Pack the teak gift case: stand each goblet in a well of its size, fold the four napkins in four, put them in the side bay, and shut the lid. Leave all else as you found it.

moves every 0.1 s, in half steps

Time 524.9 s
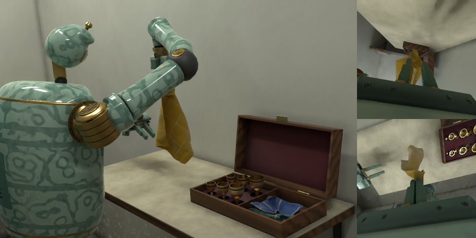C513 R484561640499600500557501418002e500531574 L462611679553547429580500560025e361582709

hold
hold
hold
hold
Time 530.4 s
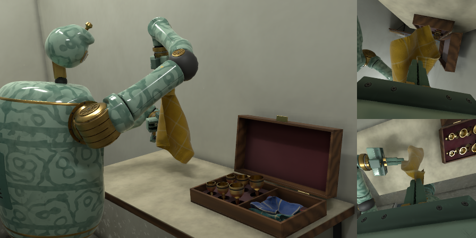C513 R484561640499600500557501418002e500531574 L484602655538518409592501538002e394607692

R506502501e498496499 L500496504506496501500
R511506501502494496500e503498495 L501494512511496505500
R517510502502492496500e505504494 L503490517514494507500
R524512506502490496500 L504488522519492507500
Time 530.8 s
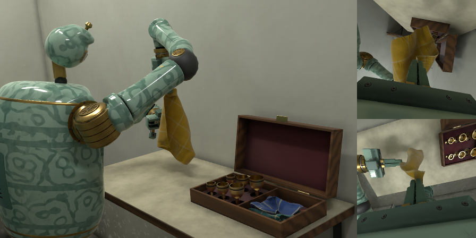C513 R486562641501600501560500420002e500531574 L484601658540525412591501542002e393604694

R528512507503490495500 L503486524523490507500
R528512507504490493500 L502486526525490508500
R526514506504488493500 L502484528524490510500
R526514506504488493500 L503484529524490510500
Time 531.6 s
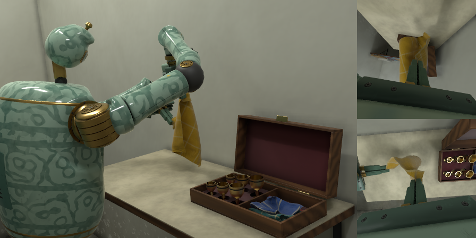C513 R498569645509599506572498431002e504541575 L486595669546559433584496554002e394588702

R524518506502490492500 L507484526525490508500
R523518507500488496500 L505486521524492510500
R523518507500486496500e504516500 L504488518524492510500
R524520506500486496500e505514498 L507490517524492510500
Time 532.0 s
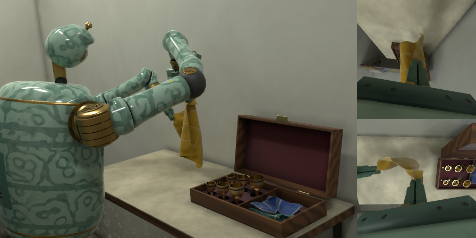C513 R503573646512599508578496437002e505546575 L488593674545573448581492558002e396580703

R524522506500486496500 L507488517526494511500
R523522507499488497500 L507488517525494513500
R523522507499488497500 L507488517523494512500
R521522506500486496500 L507488517524494510500
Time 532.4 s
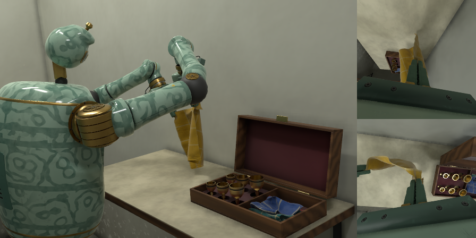C513 R509578648513599509583494445002e505551576 L490591678540584463579489560002e401572703

R521522506500486496500 L507488517526494511500
R521522506500488496500 L508488515526494511500
R522524505500488496500 L508488515524492510500
R521524506500486496500 L508486515524492510500
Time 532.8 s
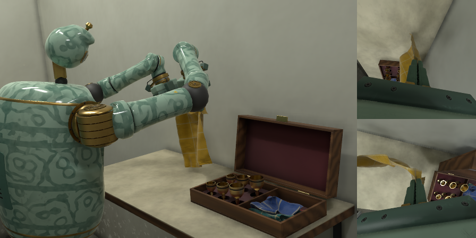C513 R514583649515598511588491454002e506557577 L491589682534592481578484561002e406564701

R521522506499488497500 L506486514523494512500
R520520506499488497500 L507488513521496511500
R518516505500490496500 L505488512520494508500
R513512502499494497500 L504490509515496506500
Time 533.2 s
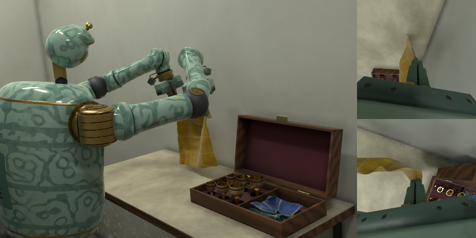C513 R518588651516598512592489462002e506562578 L493586685527596497576480561002e411557697

R506506501501496498500 L502494505510498503500
hold
hold
hold
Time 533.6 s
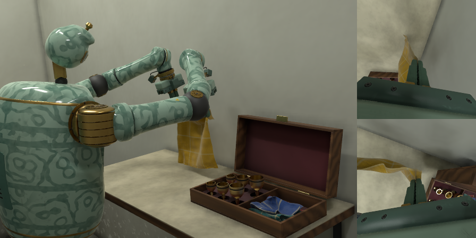C513 R519589651517598513592489463002e506563578 L493586686525597502576479561002e412556696

hold
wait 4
R500500500 L500500500502500501500
R500502500 L499502502503500504500
R503506499 L499506502504500505500
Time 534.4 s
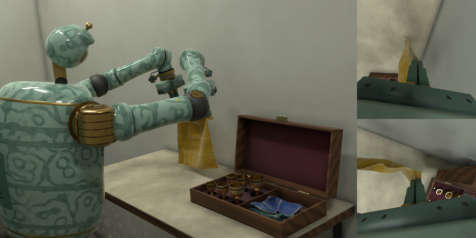C513 R519589651517598513592489463002e506563578 L493586686524597503577480561002e413556696

R505510498 L500510504508500506500
R505512498 L500512504512500508500
R505514498 L502512505513500509500
R505514498 L501512507512500508500
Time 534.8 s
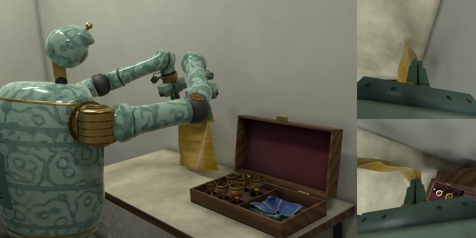C513 R521592651517598513592489463002e506565578 L494589687518598510578480559002e415555694

R505512498 L500510504510500507500
R504506497 L498508504506500505500
R501504498 L499504502505500503500
hold
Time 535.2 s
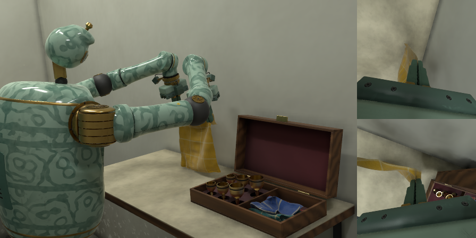C513 R522594651517598513592489463002e506567577 L494591688514598515579480558002e417555693

hold
hold
hold
hold
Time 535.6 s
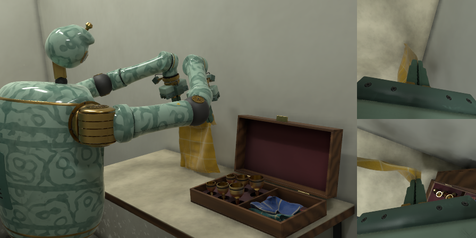C513 R522594651517598513592489463002e506567577 L494591688514598515579480558002e417555692

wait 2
R496500498497500501500 L496500495
R492500494 L492500494
R485502490499498502500 L486502488497500501500
R481504484 L480502483
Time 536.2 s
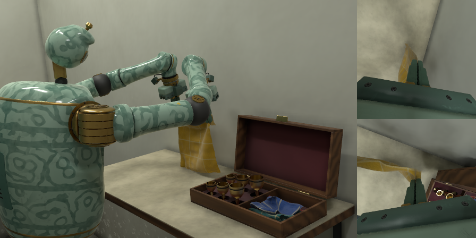C513 R520594650516598512592489463002e506567577 L492591687514598514579480558002e416555693

R474506480498500504500 L474504480499500502500
R471508478 L471506478499500502500
R469508477498500504500 L469510477
R469512477 L469512477496500503500
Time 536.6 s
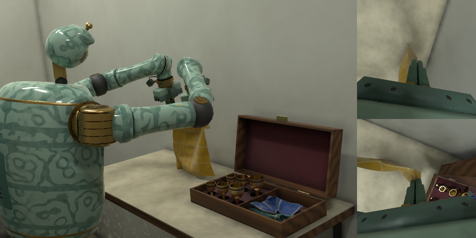C513 R515596646515598511593490464002e509568572 L487593682514598514579481558002e412555696

R471514478498500504500 L471514478
R472516479 L472514479
R473516482 L474518480497500501500
R473518482499500502500 L476520481
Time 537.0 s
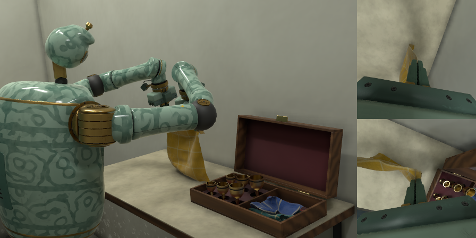C513 R509600641513599510593491464002e511569568 L481596678512598512579483558002e409556699

R478520482 L477518484497500501500
R480518486 L480516486
R487512491499500502500 L486512488
R492506494 L492508494499498502500
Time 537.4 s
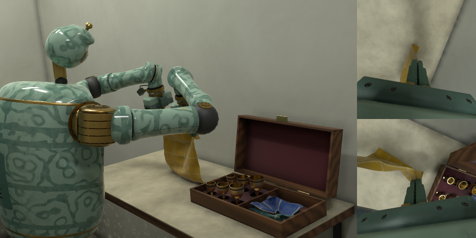C513 R505603638512599509593492463002e511571566 L477600675512599511579484559002e406558700

L496502498
hold
R498498499 L498498499
hold
hold
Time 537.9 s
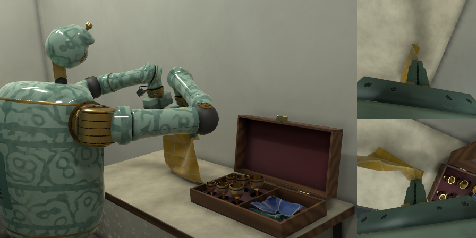C513 R504604638512599509593492463002e512571566 L476600675511599511579485559002e406558700

R496502498 L496500498
R495504497 L496504495
R490510493 L490508493498500499500
R488516489497498501500 L487510491
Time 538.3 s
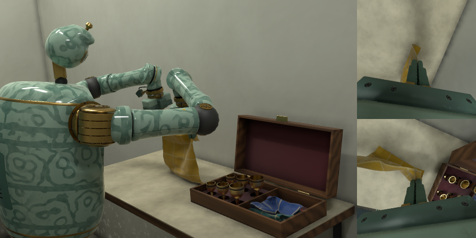C513 R503605637512599509593492463002e512572565 L476602674511599510579485559002e405559701

R484520487 L484512487497500501500
R480522487499500502500e499522493 L482516486
R480524486499500502500 L480518486497502501500
R480524486 L480518486497502501500
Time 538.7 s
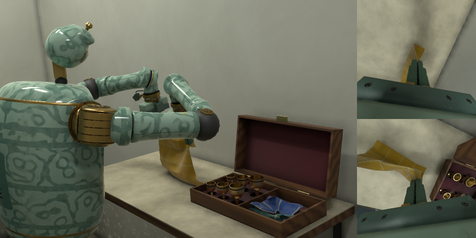C513 R500610635511599508593492464002e512576564 L472605671511599508580486559002e403560702

R480524486498500504500 L480518486496500503500
R479524485498500504500 L480520486
R479524485498500504500 L480520486498500504500
R480524486496500503500 L479520485498500504500
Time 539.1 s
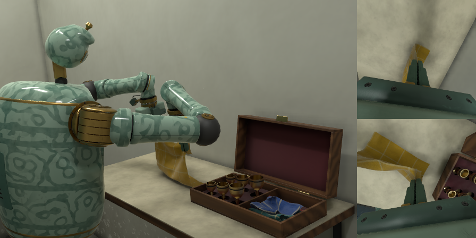C513 R495615631509599507593494464002e512579561 L468609668509599507580489559002e402562703

R480524486496500503500 L479520485
R479524485498500504500 L481522484496500503500
R479522485498500504500 L481522484
R479522485498500504500 L479522485498500504500
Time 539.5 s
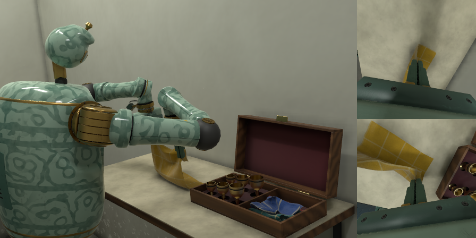C513 R491620628507600505593495464002e512582560 L464614665508600505580491559002e400565704

R479522485498498504500 L477520484497500505500
R479522485495498504500 L477520484497500505500
R477520484495500504500 L480520483495500504500
R477520484495500506500 L477520484495498506500
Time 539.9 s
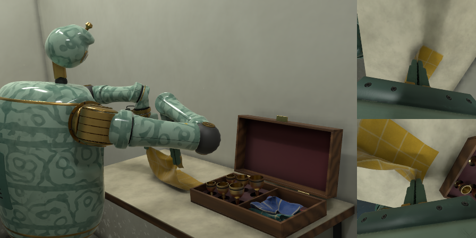C513 R487625625504600502593497465002e511585559 L459619662504600503580495559002e399567704

R480518483497500505500 L479518485
R482516486497500505500 L482516486497500505500e498516499
R488510489 L488512489
R492506494 L492506494
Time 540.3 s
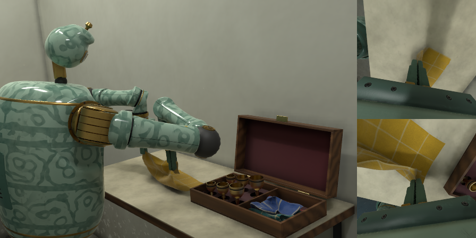C513 R483628622501600500593499464002e511587557 L456622659501600500580499560002e399570704

R495502497499500502500
R498500499 L498500499
R500498500
hold
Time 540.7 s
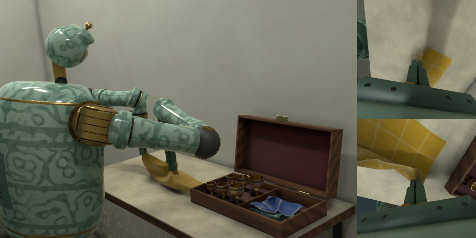C513 R483629622500600500593500464002e511587557 L455623659501600500580499560002e399570704

hold
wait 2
R500498500 L502498501499500502500
R504498502 L505498503499502502500
R507498504 L511498505497504501500
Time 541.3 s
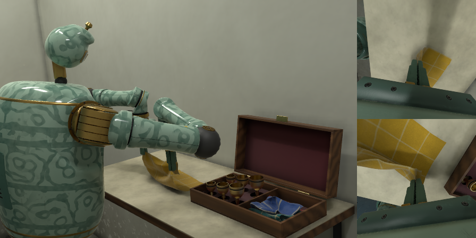C513 R483629622500600500593500464002e511587557 L456623659500600500581500559002e399570704

R509498505 L515498510496504503500
R511496505501498498500 L519496512498506504500
R514496507 L524496515498508504500
R514498507 L524498515498508504500
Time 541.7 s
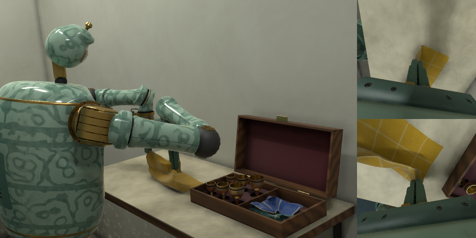C513 R486628624500600500594500465002e511587557 L461622662497600498584504555002e401570703

R514500507 L524500515498506504500
R513500509500498500500e495510504 L524502515497506505500
R513500509 L524502515497506505500
R514504507 L524504515497506505500
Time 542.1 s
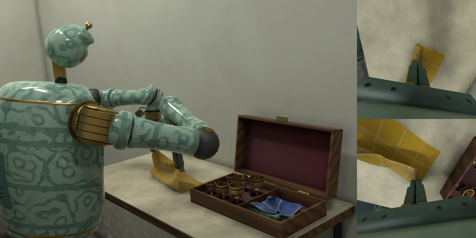C513 R489629626500600500594500466002e510588558 L466623666493600496586508551002e405571701

R514506507501498498500 L522506514497506505500
R514506507 L520508513497506505500
R513506509 L521510511497504505500
R514508507500498500500 L523512512497504505500
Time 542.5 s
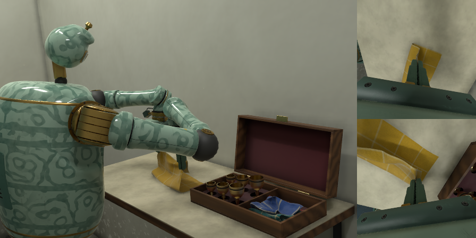C513 R492630628501600500594500467002e510589559 L471625668488599494587513547002e409572698

R512510506 L521514511497504505500
R512510506 L519514512497502505500
R512512506 L520516510496502507500
R511514505500498500500 L518518509496502507500
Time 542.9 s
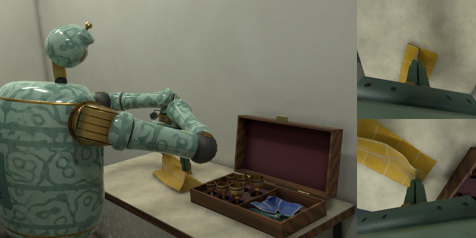C513 R495633629500600500595500468002e509591559 L475628671483598491587519545002e414574694

R511514505 L518520509497502505500
R511514505 L516522508497502505500
R509514505500498500500 L514522507498500504500
R507516504 L514522507498500504500
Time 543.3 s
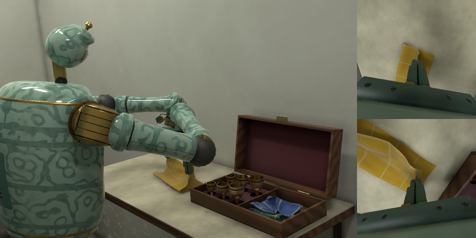C513 R498636630500600500595500469002e507594560 L479633673479597489587523544002e418576690

R507516504501498498500 L512524506498500504500
R507518504501498498500 L512526506
R506520501500498500500 L511526505499500502500
R506518501 L509526505
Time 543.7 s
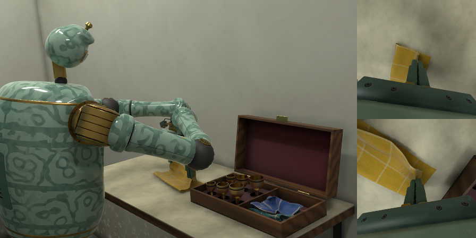C513 R499641631501600500595500470002e506597560 L482639674477597488586526543002e422579686

R504518502 L507526504
R502518501 L505524503500500500500
R502516501 L504522502
R502510501 L502516501
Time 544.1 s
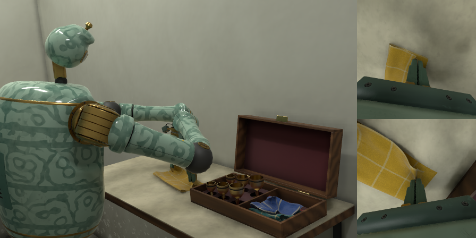C513 R500644631501600500595499470002e505599560 L483644675477597488586526543002e424582683

R500506500 L502508501
R498502499
L501500498
hold
